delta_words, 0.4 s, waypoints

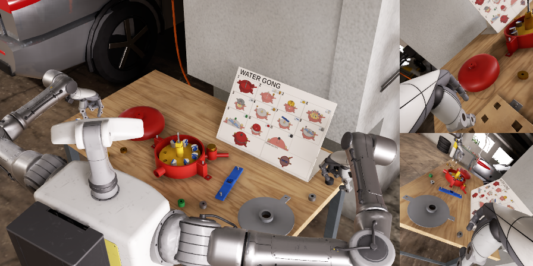R 379 1098 1115, 0 100 0, -58 0 81, 24, tips 15 23 122, 17 78 124, 7 47 80, -11 44 72. L -471 1181 1620, 0 100 0, -80 0 -60, 19, tips 15 -26 134, 16 -75 136, 7 -47 80, -10 -43 71. Base. Camera 1273, -2 62 78, 100 3 0

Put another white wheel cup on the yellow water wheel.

R right 0 tipaway 0t499500500i500500500m500500500r500500500 L left 92 down 20 away 68 ccw 11 close 1t500500500i500501500m500500500r500500500 B500500500
